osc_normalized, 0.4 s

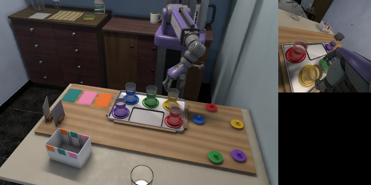R 592 101 983, 0 0 -100, 60 -80 0, 67, tips 15 6 122, 24 89 123, 6 89 123, -8 30 75, -18 31 67. Base. Camera 1564 181 1662, -77 -22 -60, -29 96 2

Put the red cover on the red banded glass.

[0.002, -0.003, 0.036, 0.000, 0.000, 0.000, -0.44, 0.000, 0.000, 0.000, 0.000, 0.000, 0.000, 0.000, 0.000, 0.000, -0.001, 0.007, 0.018, 0.000, 0.000, 0.000, 0.000, 0.000, 0.000]
